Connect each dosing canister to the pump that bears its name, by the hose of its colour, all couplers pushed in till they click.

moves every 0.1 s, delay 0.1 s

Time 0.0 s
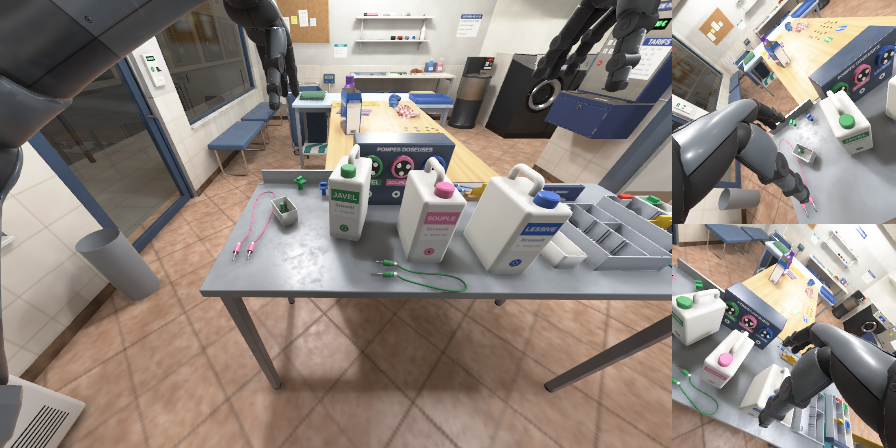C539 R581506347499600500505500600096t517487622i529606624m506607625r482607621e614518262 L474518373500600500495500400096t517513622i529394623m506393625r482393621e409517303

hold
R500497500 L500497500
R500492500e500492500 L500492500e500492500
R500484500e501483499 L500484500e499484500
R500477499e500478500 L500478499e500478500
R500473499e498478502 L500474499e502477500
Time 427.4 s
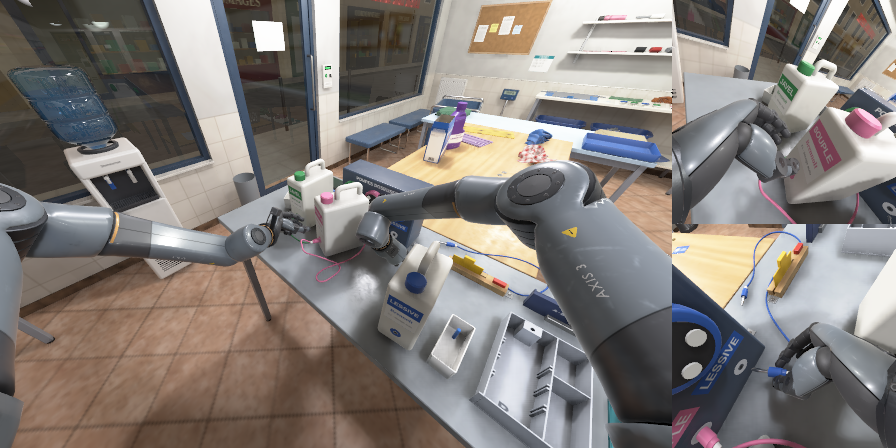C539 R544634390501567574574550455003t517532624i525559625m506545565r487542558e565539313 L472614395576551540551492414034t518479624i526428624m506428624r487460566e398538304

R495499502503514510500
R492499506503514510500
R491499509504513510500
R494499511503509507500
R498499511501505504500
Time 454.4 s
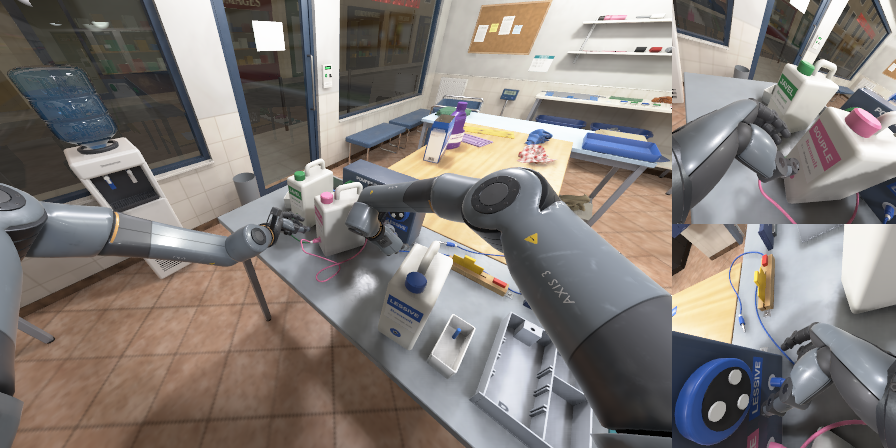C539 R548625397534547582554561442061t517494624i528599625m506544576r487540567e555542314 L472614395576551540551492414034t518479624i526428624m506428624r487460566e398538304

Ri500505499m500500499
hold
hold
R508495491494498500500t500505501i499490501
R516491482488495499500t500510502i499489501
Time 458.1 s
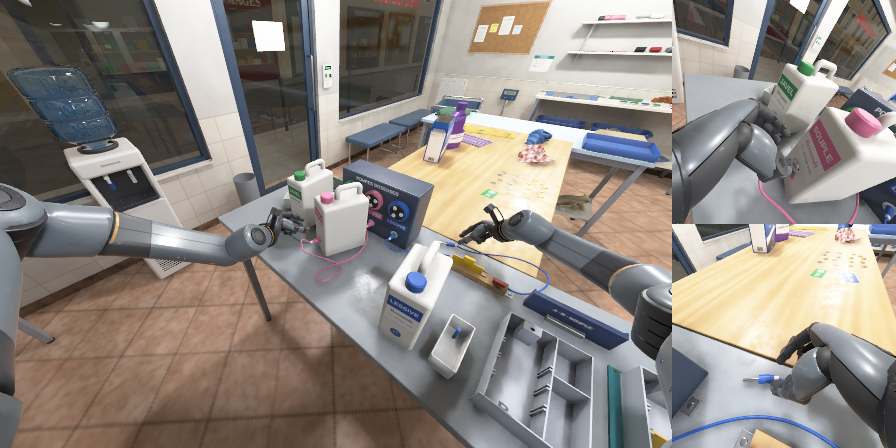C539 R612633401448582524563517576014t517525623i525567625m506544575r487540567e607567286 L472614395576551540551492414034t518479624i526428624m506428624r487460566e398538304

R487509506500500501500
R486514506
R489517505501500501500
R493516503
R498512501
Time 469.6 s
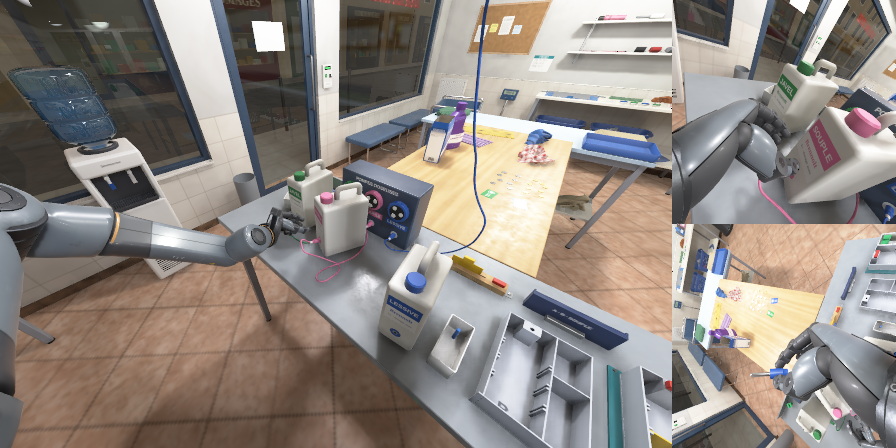C539 R557474377486524596567574491002t517533623i524558625m506545563r486543556e588494274 L472614395576551540551492414034t518479624i526428624m506428624r487460566e398538304

R451495508500503501500
R450514503500503500500
R454528499498503501500
R460535497498503501500
R466541495497503501500
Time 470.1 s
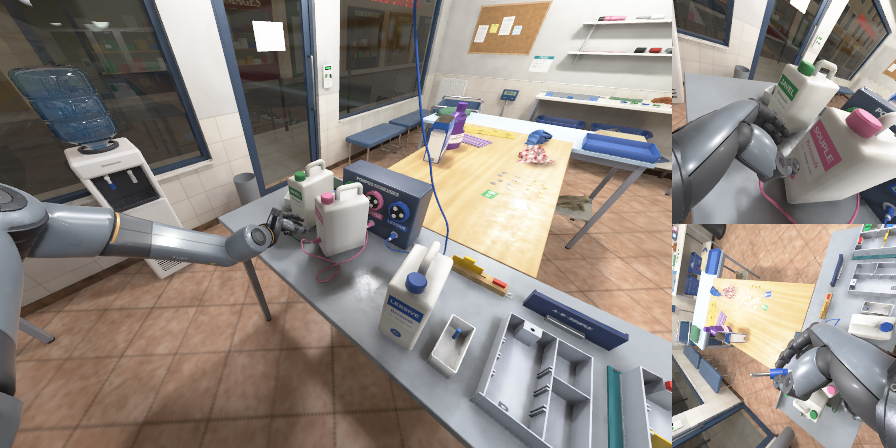C539 R531478380491527596565575485002t517533623i524558625m506545563r486543556e569489282 L472614395576551540551492414034t518479624i526428624m506428624r487460566e399538304

R472545493496504501500
R478549491496504501500
R484551490495503501500
R489552490495504501500
R492552489495504501500e502507506
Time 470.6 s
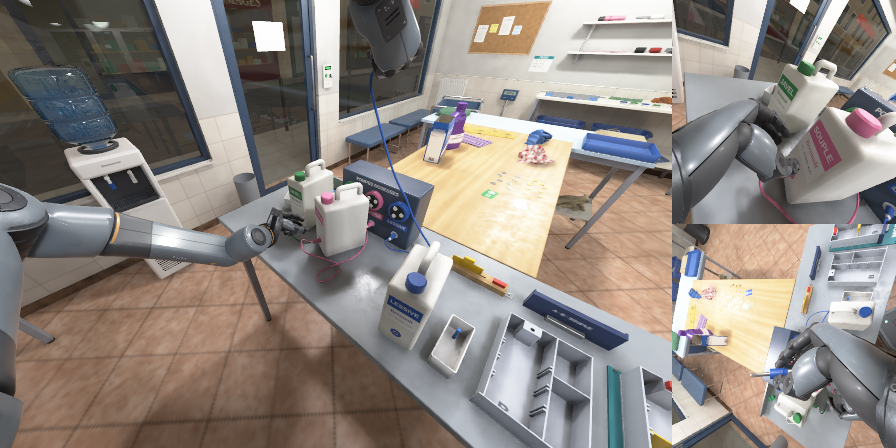C539 R519505375497533594562574475002t517533623i524558625m506545563r486543556e568492286 L472614395576551540551492414034t518479624i526428624m506428624r487460566e399538304

R492552489495504501500e501507507
R491552488494504501500e499509510
R491553489494503501500e498510511
R491552489495503501500
R492552488495504501500
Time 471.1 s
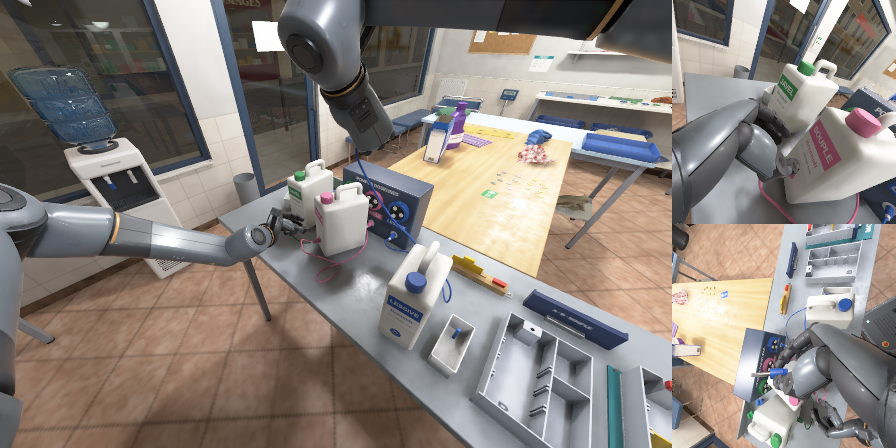C539 R514535370504542591559572464002t517533623i524558625m506545563r486543556e568496291 L472614395576551540551492414034t518479624i526428624m506428624r487460566e398538304

R493552487494504501500
R494551486494504502500
R495551485493504502500
R496551484493504503500
R496551483493503503500
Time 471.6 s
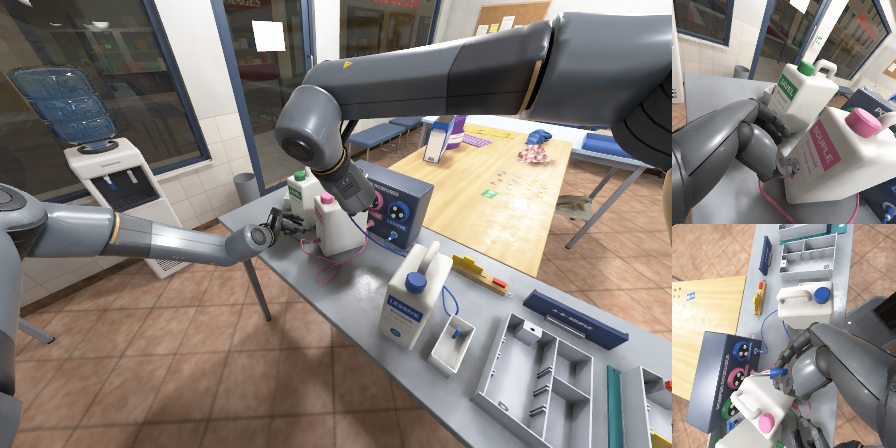C539 R510567361510553584552569450002t517533623i524558625m506545563r486543556e565506300 L472614395576551540551492414034t518479624i526428624m506428624r487460566e398538304

R496551482493503504500
R497550482493504504500e496517511
R497547483493504503500
R497543485494503503500
R498535487495502503500
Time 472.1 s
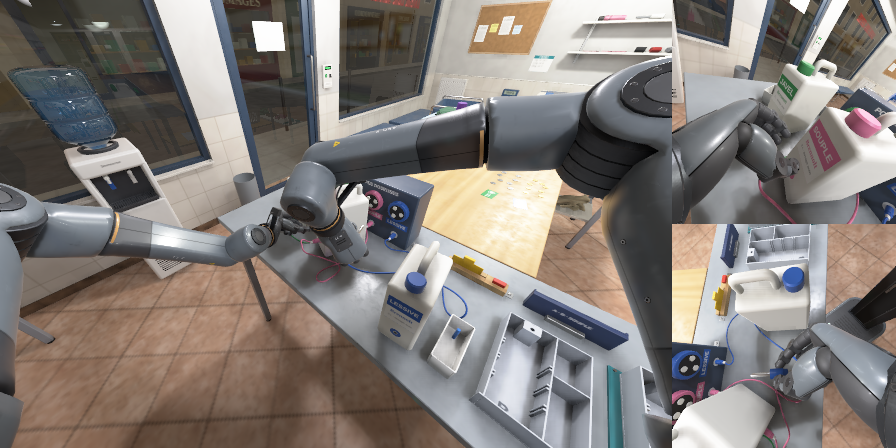C539 R508594352512563576544565439002t517533623i524558625m506545563r486543556e563516306 L472614395576551540551492414034t518479624i526428624m506428624r487460566e398538304

R499526491496502502500
R500514495
R500504498
hold
hold
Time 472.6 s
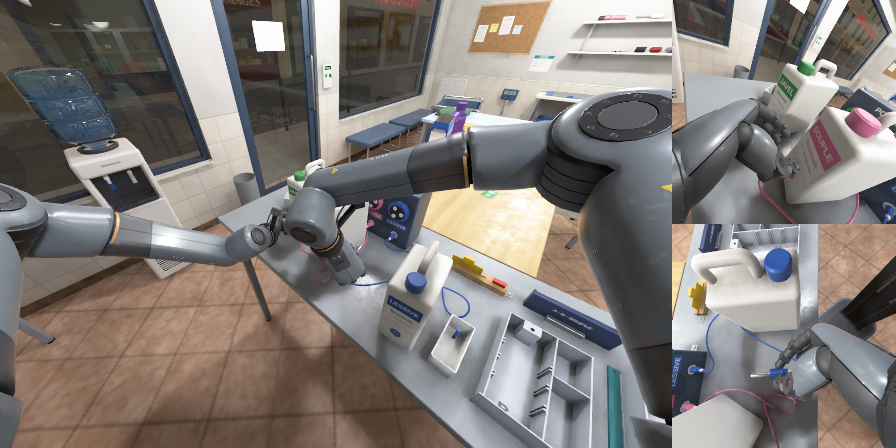C539 R508601349512566574542564436002t517533623i524558625m506545563r486543556e563520308 L472614395576551540551492414034t518479624i526428624m506428624r487460566e398538304

hold
R500500500
hold
hold
hold
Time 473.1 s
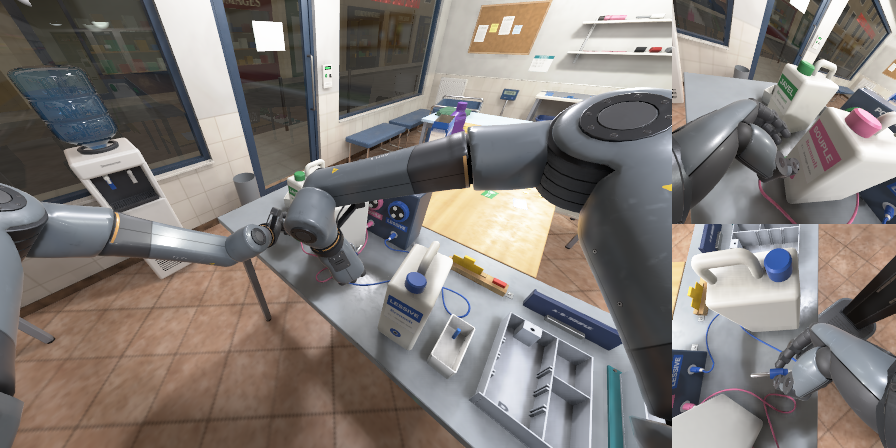C539 R508601349512566574542564436002t517533623i524558625m506545563r486543556e563520308 L472614395576551540551492414034t518479624i526428624m506428624r487460566e398538304

hold
hold
hold
hold
hold
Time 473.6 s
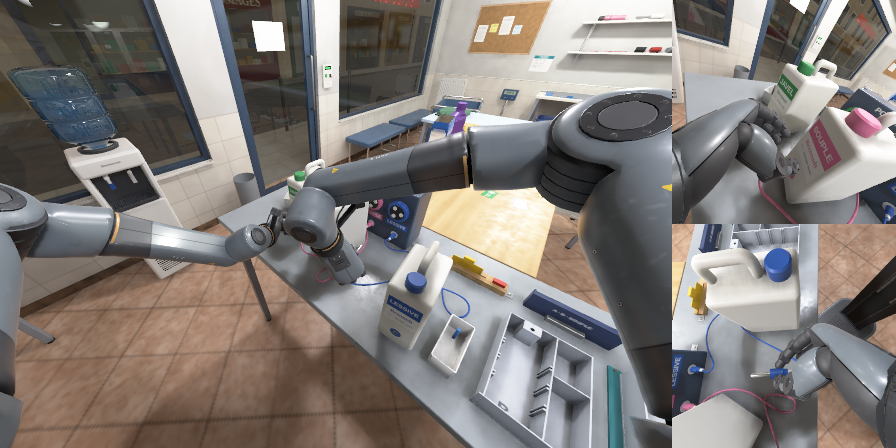C539 R508601349512566574542564436002t517533623i524558625m506545563r486543556e563520308 L472614395576551540551492414034t518479624i526428624m506428624r487460566e398538304

hold
hold
hold
hold
Rt504513497
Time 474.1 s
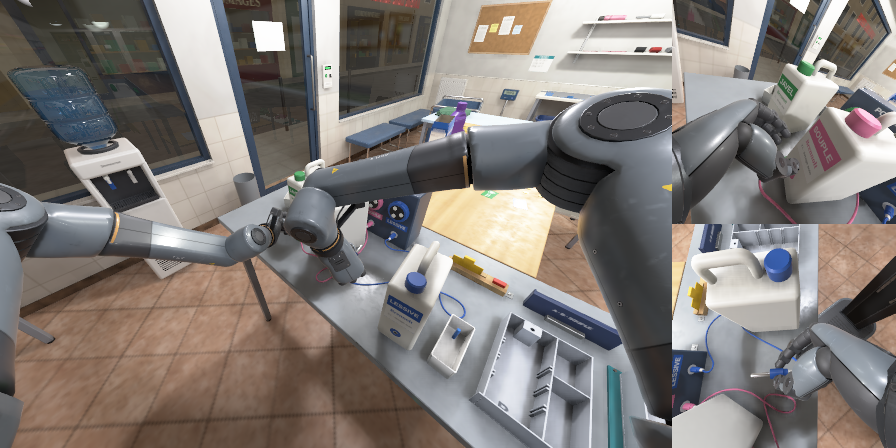C539 R508601349512566574542564436002t517533623i524558625m506545563r486543556e563520308 L472614395576551540551492414034t518479624i526428624m506428624r487460566e398538304

hold
B495500499
B483500496
B467500493
R500497494500500500500 B454500489
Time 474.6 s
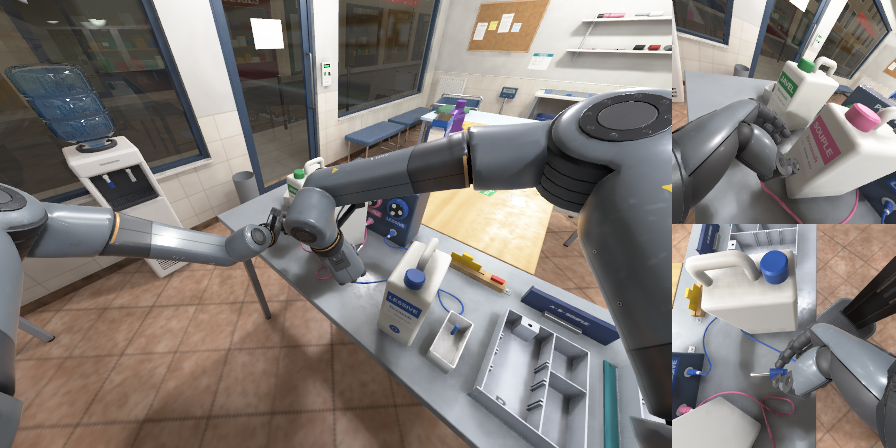C540 R508602348512567573542563435002t517533624i524558625m506545563r486543556e563520305 L472615394576552540551491414034t518479624i526428624m506428624r487460566e398538300

B448501487
B449501487
B456500491
B469500495
B486500496
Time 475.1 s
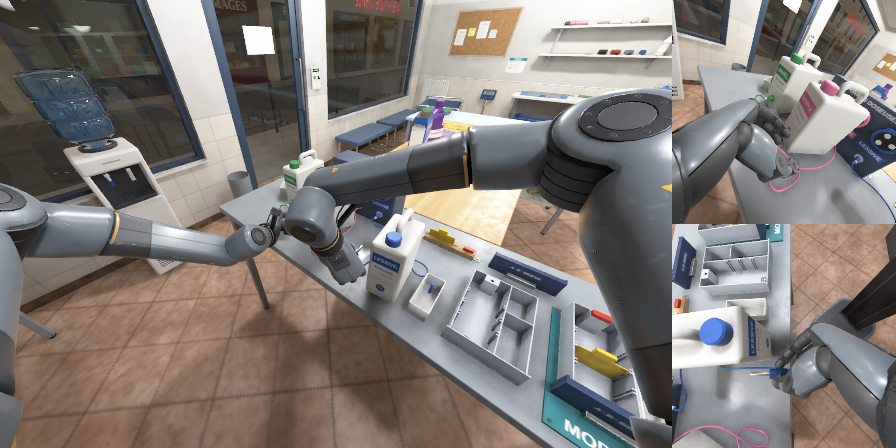C539 R508600350512566574542564436002t517533624i524558625m506545563r486543556e562520311 L472613396576551541551493414034t518479624i526428624m506428624r487460566e398538306

hold
hold
hold
hold
hold
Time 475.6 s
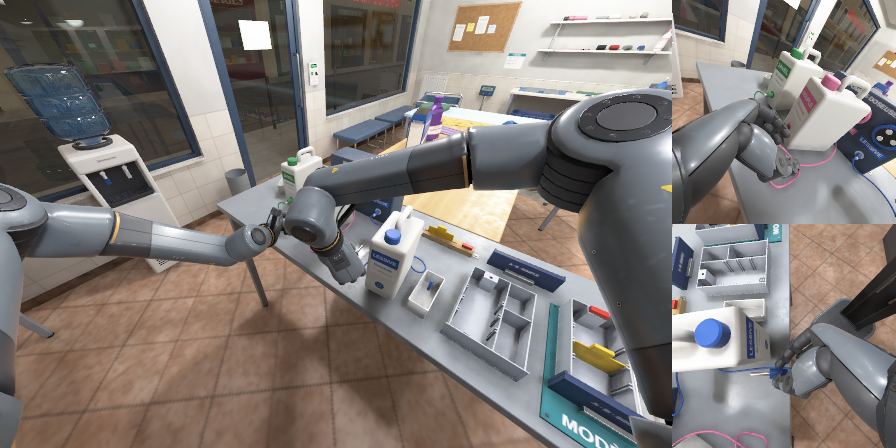C539 R508601349512567573542564435002t517533624i524558625m506545563r486543556e563520308 L472614395576551540551492414034t518479624i526428624m506428624r487460566e398538304

hold
hold
hold
hold
hold
